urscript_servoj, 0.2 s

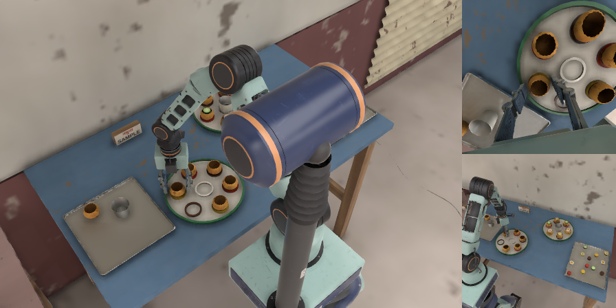R joints 4 38 17 111 -19 34 64, 479 79 44, 0 0 -100, -61 -79 0, 62. Torso joints 379. Base. Camera -346 497 1217, 52 -41 -75, -63 -78 -1
servoj([0.0744, 0.6626, 0.3046, 1.9441, -0.3369, 0.5865, 1.1110])
rq_move(140)
set_torso([0.379])
set_base([0.000, 0.000, 0.0000])

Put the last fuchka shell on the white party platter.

servoj([0.0751, 0.6602, 0.3055, 1.9446, -0.3358, 0.5884, 1.1102])
